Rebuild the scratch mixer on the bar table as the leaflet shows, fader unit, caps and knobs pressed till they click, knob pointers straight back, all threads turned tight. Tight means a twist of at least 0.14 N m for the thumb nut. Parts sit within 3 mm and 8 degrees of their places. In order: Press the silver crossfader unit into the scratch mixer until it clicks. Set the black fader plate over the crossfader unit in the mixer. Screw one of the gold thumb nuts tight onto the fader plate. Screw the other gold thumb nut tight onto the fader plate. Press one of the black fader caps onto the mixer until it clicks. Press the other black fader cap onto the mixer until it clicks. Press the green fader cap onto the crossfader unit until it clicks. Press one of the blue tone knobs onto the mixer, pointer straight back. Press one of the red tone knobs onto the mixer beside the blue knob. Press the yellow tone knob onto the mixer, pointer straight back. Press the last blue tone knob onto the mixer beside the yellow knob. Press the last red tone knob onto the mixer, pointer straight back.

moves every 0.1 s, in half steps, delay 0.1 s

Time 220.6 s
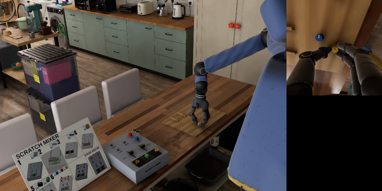C526 R574759677500600500582500443010t500482677i515516679m485514679e670625685

Rt500506497i500496498m500496498
Rt500510496i500493497m500492497
Rt500513495i500491497m500491496
Rt500512495m500491496
Ri500490496m500491496
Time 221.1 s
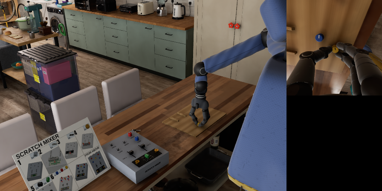C526 R574759677500600500582500443008t500484676i515516678m485513678e670625685

hold
hold
hold
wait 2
R501496498
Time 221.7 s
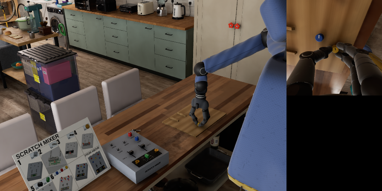C526 R574759677500600500582500443007t500484676i515516678m485513678e670625685

R501484498
R501464496
R501446496501500504500e525474495
R501434496503500509500
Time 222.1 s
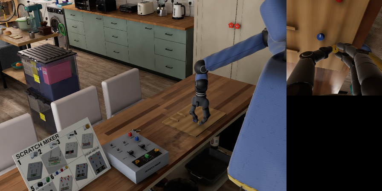C526 R574753677498600500582501443007t500484676i515516678m485513678e673622684

R500426494507500519500
R495422490512498531500
R482422484513494539500
R464428473512488543500
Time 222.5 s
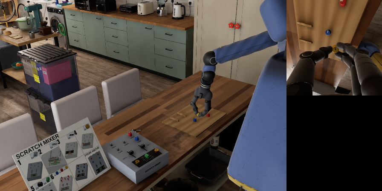C526 R572737676478597507581523445007t500484676i515516678m485513677e693620679

R444440463512484543500
R426452455512480545500e561518477
R412470451512476545500
R410486450511476547500
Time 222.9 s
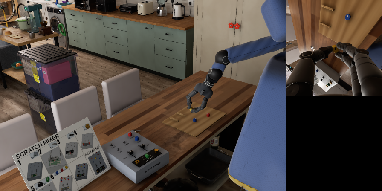C526 R556727667447585509576552460007t500484676i515516678m485513677e704623675

R413496449510476549500
R415498450509476547500e505538497
R413498449507476540500e474532509
R407500447505478526500e446530521
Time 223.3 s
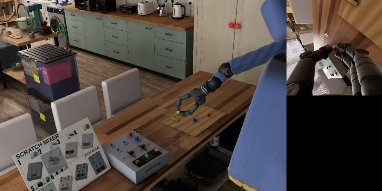C526 R536726656423564502562575475007t500484676i515516678m485513677e701630676

R405502447506478516500e425522528
R405500449505478510500
R407498449505478504500
R408498445506478500500
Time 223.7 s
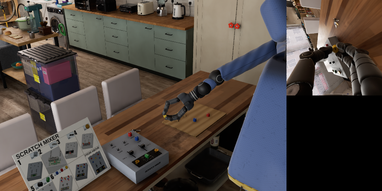C526 R516726645420559491560579488007t500484676i515516678m485513678e681634682

R407496447509478492500e384490524
R409494448510480482500e367482519
R410494450512482472500e359494512
R420496453514484469500e353488504
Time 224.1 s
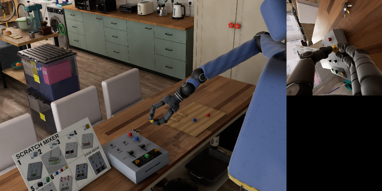C526 R498726635427566484567574501007t500484676i515516678m485513678e661632685

R427494457514484467500e348462499
R430490461514484469500e345442489
R432494461514486469500
R434496462514486469500
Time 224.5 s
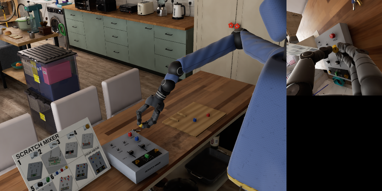C526 R483726627446582483581557517007t500484676i515516678m485513678e628625684

R434496462514486469500
R436502462515486469500
R437508465515486469500
R443512468515486469500
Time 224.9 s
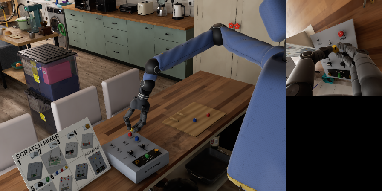C526 R469727619467594487588535532007t500484676i515516678m485513678e595615675

R452518471515488469500
R458520473515490469500
R467524478513494470500
R477526485512496474500
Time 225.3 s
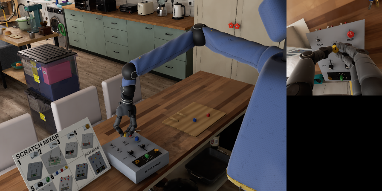C526 R459732614490599495590511542007t500484676i515516678m485513677e566609657

R492522493509498484500
R499514498
R502506499
hold
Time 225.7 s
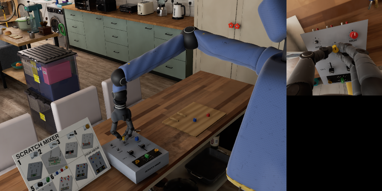C526 R458737613500600500590500543007t500484676i515516678m485513677e553610647

R499498496
hold
hold
hold
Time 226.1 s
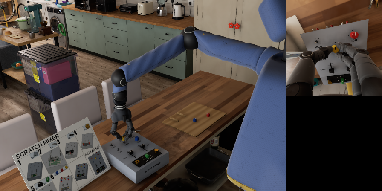C526 R457737612500600500590500543007t500484676i515516678m485513677e553610646

R502498499
hold
hold
hold
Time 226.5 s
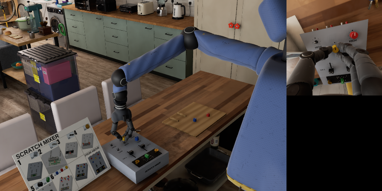C526 R458737613500600500590500543007t500484676i515516678m485513677e553610647

R499498496501500498500
R500502494504498495500
R500504492507496492500
R500504494i500489496m500493498
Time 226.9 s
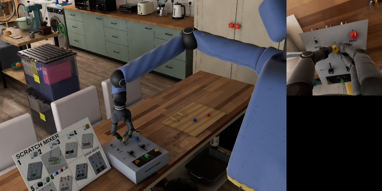C526 R458737612502600501590497544007t500484676i515516678m485513677e551610645

R499502496502500499500
R502504499
R502504499
R501506496
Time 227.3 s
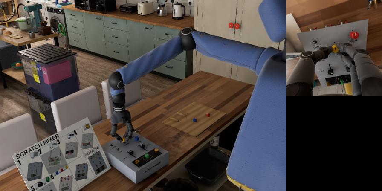C526 R458739612504600503589495545007t500484676i515516678m485513678e549610643

R499508496
R499506496
R499504498
R501502498
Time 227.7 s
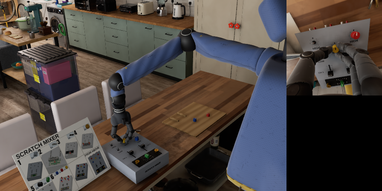C526 R458741612504600503589495545007t500485676i515516678m485513678e549611643

hold
hold
R499500496t500513495i500486495m500490496
R499504496t500523489i500479491m500482492e493504494
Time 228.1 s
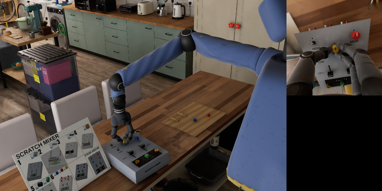C526 R458741612504600503589495545007t500485676i515516678m485513678e549612643

R499508498t500530483i500473486m500476488e493504494
R501510498t500530483
R501512498i500473487
R501514498
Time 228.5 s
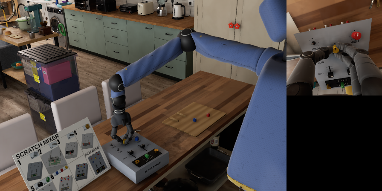C526 R458742612504600503589495545004t500486675i515515677m485511677e548611642

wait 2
R501512498t500530483i500475488m500476488
hold
Rt500523488i500480492m500482492
R501508498t500508497i500493498m500494498
R502506499t500499500i500500501m500501500
R501504498t500498500i500501500m500502500
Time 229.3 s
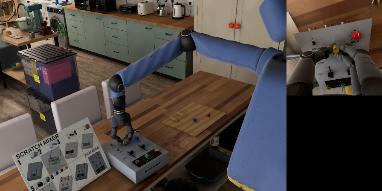C526 R458742612504600503589495545006t500485675i515517678m485512677e548612642

R501500498t500497500i500502500m500503500
Rt500496500i500503499m500504500
R501496498t500494501i500504500m500508501
R502478499t500492502i500504500m500510502
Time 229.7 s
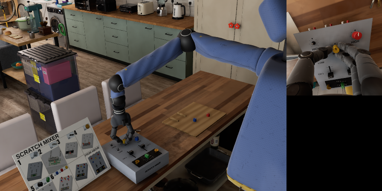C526 R458742612504600503589495545014t500482675i515521678m485515676e548611642

R502460499m500510502
R503448497498500508500t500498501i500500501m500504501
R505446497494500515500i500499500m500500501
R513452506488500526500m500498500e575476562
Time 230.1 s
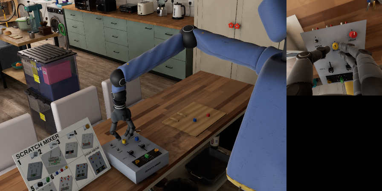C526 R458734612500600502590499544024t500476677i515523678m485523678e551607645

R520460510486502533500
R532470518485504535500
R541484525485504535500
R546492528486506533500
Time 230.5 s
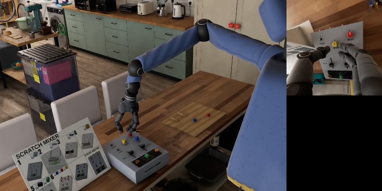C526 R462726616477597493588524542022t500477677i515522678m485522678e572604661

R552496530486508531500
R557498534486508531500
R562500537486508531500e651554553
R563502540488510532500
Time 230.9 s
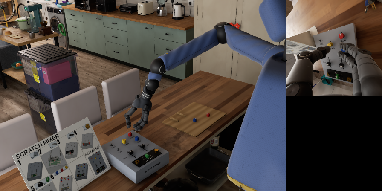C526 R475725624452586485580550532022t500477677i515522678m485522678e609616680

R565502542490510535500
R567500543490510535500
R574504547490510535500e666566510
R577504548492512535500e665562499
